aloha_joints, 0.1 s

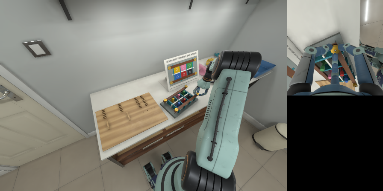R joints 53 42 77 9 54 166, 343 -481 885, 0 -1 -100, -72 69 -1, 19, tips 0 -17 146, 14 9 146, -17 9 147. Torso joints 240. Base. Head -26 49. Camera 45 176 1485, 60 -29 -75, -43 -90 0
[0.925, 0.738, 1.349, 0.158, 0.949, 2.896, 0.13, 0.000, -0.017, 0.146, 0.014, 0.009, 0.146, -0.017, 0.009, 0.147, 0.240, 0.000, 0.000, 0.000, -0.449, 0.849]

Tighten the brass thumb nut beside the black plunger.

[0.923, 0.737, 1.350, 0.156, 0.952, 2.861, 0.16, 0.000, -0.020, 0.146, 0.017, 0.011, 0.146, -0.019, 0.011, 0.147, 0.240, 0.000, 0.000, 0.000, -0.451, 0.850]
